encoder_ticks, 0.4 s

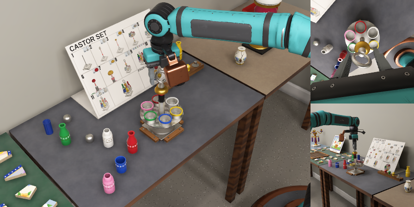R joints -38 2 95 0 82 -135, 553 386 230, 0 0 -100, -12 -99 -1, 56. Camera -358 830 1009, 68 -31 -66, -43 -90 -2
1614,2076,3128,2048,2982,512,56

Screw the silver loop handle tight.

1615,2078,3126,2048,2986,156,15
